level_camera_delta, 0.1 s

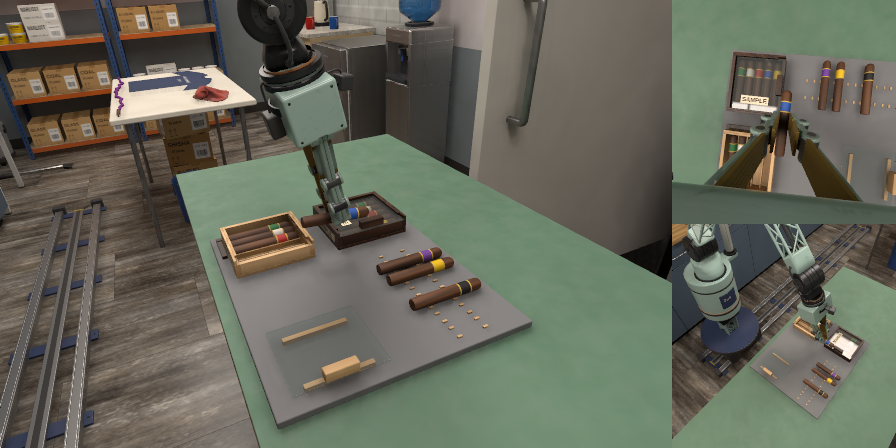R -19 346 683, 19 96 19, 38 11 -92, 19. Camera 1261, -3 49 87, 100 5 0

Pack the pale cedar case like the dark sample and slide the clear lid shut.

R446505501505500510496
